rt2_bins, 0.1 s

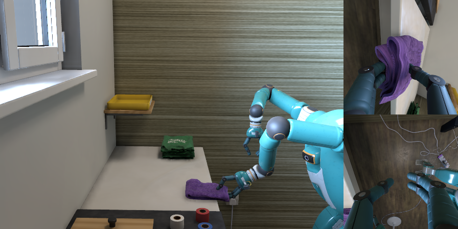R 363 -240 113, 0 0 -100, -100 -1 0, 29, tips 0 -24 145, 12 22 147, -12 22 147. L 581 54 21, 87 0 -50, 50 0 87, 19, tips 0 19 145, 12 -17 146, -12 -17 146. Base. Camera 826 1517 702, -1 -98 -21, -100 0 1

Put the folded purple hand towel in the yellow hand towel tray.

0 128 128 128 128 128 128 196 128 128 128 128 128 128 128 128 128 128 128 128 128 128 128 226 128 126 127 128 130 127 128 129 127 128 128 128
